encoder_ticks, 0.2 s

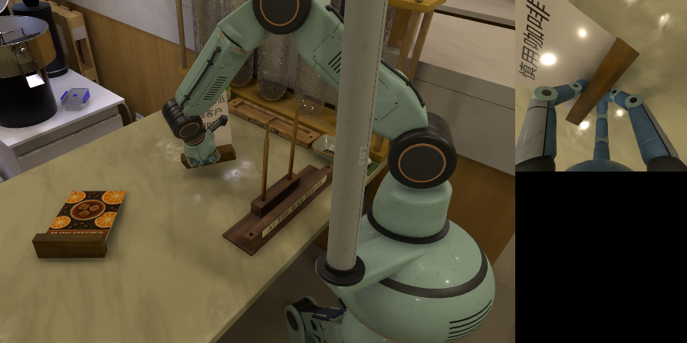R joints -46 39 102 -60 48 -71, 424 281 79, 42 -36 -84, -85 18 -50, 16, tips 0 -30 146, 1 7 144, -9 7 142. Torso joints 237. Base. Camera -435 560 749, 69 -36 -63, -43 -90 3
1523,2497,3207,1370,2595,1245,16,0,-30,146,1,7,144,-9,7,142,237,0,0,2048

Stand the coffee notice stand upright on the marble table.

1516,2526,3205,1305,2660,1380,1,0,-3,134,-21,-12,122,10,-6,127,237,0,0,2048
